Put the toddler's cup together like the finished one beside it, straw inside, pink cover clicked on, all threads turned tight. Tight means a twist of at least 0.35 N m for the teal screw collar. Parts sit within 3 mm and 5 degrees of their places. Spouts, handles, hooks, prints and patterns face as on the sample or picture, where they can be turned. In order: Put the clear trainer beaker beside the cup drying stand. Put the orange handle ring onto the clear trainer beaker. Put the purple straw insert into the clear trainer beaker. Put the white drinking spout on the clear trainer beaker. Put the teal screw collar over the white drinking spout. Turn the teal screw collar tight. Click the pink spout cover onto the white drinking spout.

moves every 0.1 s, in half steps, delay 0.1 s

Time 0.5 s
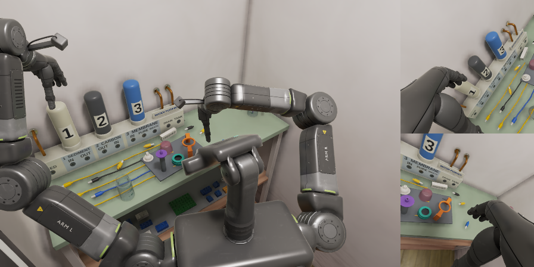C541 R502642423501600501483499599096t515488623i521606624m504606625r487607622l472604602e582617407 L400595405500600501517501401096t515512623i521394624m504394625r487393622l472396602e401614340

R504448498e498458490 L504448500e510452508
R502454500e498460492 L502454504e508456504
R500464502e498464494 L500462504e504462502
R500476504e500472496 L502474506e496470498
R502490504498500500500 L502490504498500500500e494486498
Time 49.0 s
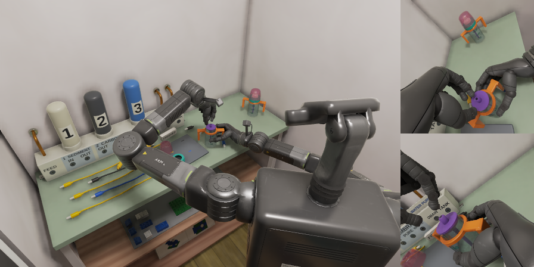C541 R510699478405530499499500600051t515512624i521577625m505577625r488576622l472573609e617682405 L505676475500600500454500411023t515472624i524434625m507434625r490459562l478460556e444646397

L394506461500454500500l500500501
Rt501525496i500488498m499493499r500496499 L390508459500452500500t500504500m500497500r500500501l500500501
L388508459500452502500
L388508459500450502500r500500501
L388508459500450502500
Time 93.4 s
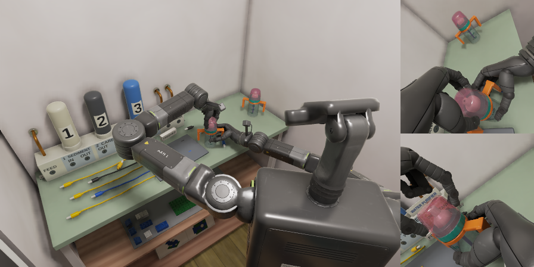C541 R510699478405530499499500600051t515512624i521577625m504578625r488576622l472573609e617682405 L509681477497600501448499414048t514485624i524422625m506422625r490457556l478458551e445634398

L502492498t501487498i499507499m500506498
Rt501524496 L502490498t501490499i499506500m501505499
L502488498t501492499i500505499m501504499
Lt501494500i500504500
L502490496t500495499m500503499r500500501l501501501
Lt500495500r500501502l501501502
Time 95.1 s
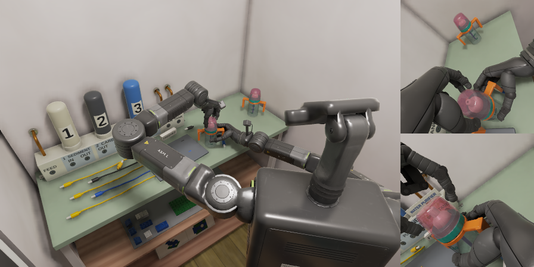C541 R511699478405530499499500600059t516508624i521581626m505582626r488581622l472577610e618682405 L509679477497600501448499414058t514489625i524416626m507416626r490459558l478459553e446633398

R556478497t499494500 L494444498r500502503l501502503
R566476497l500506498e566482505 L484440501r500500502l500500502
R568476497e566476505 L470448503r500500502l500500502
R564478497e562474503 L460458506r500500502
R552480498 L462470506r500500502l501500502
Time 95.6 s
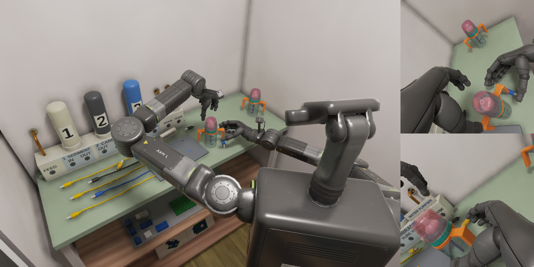C541 R524695478405530499499500600080t515499625i521594626m504594626r488594622l473593608e632680405 L506667478496600502448500414071t515496625i524410626m507410626r490460563l478461557e446631397

R540484496 L470478503r500500502
R522490497 L484486501
Lr500499501l500499501
R502496498 Lr500499501
hold
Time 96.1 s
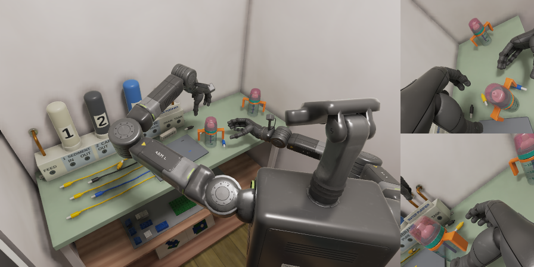C541 R532692478405530499499500600080t515499625i521594626m504594626r488595622l472595607e640676405 L499662479497600501448499414071t515496625i524410626m507410626r490460565l479461559e445631395

hold
hold
hold
hold
hold
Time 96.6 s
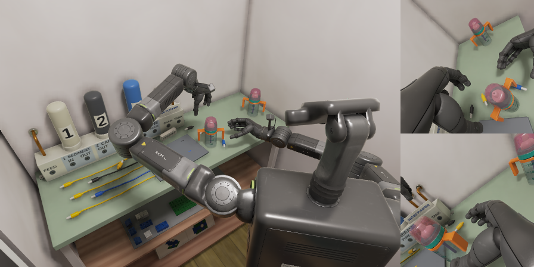C541 R532692478405530499499500600080t515499625i521594626m504594626r488595622l472595607e640676405 L499662479496600501448499414071t515496625i524410626m507410626r490460566l479461560e445631395

hold
hold
hold
hold
hold
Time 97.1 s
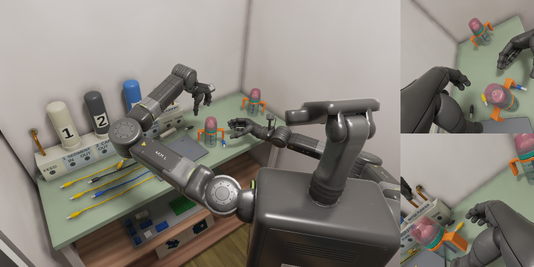C541 R532692478405530499499500600080t515499625i521594626m504594626r488595622l472595607e640676405 L499662479496600501448499414071t515496625i524410626m507410626r490460566l479461560e445631396

done
